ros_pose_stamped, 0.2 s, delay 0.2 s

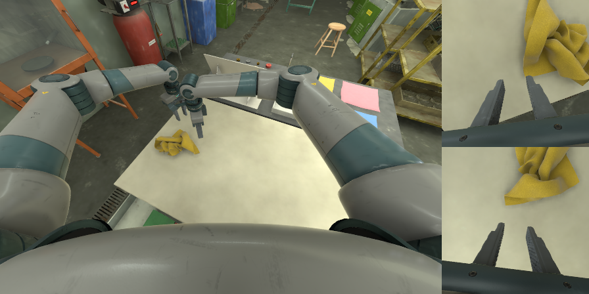R 583 107 971, 0 0 -100, 97 23 0, 42. L 717 222 947, 0 0 -100, -77 64 0, 41. Base. Head 0 58. Camera 127 2 1562, 53 0 -85, 0 -100 0
right_pose: {position: {x: 0.5831, y: 0.1071, z: 0.9713}, orientation: {x: -0.622, y: -0.783, z: -0.001, w: 0.000}}
right_gripper: {position: 0.0418}
left_pose: {position: {x: 0.7168, y: 0.2224, z: 0.9470}, orientation: {x: 0.423, y: -0.906, z: 0.001, w: 0.001}}
left_gripper: {position: 0.0415}
base: {forward: 0.0000, left: 0.0000, turn_left: 0.000}
head: {pan: -0.002, tilt: 1.011}

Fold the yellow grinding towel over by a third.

right_pose: {position: {x: 0.5616, y: 0.1194, z: 0.9458}, orientation: {x: -0.586, y: -0.810, z: -0.008, w: -0.006}}
left_pose: {position: {x: 0.7129, y: 0.2366, z: 0.9240}, orientation: {x: 0.450, y: -0.893, z: -0.009, w: 0.007}}
